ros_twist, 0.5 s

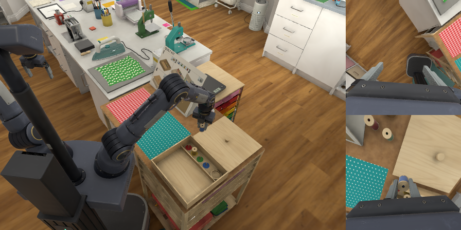R 381 -548 120, 0 0 -100, -35 -94 0, 28. L 461 352 332, 0 0 -100, 0 -100 0, 110. Base. Camera -479 -494 1156, 66 9 -74, 12 -99 0

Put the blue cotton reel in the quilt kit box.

right_twist: {linear: {x: -0.224, y: -0.048, z: -0.002}, angular: {x: 0.00, y: 0.00, z: 0.00}}
right_gripper: {position: 0.000}
left_twist: {linear: {x: 0.000, y: 0.000, z: 0.000}, angular: {x: 0.00, y: 0.00, z: 0.00}}
left_gripper: {position: 0.110}
cmd_vel: {linear: {x: 0.000, y: 0.000}, angular: {z: 0.000}}
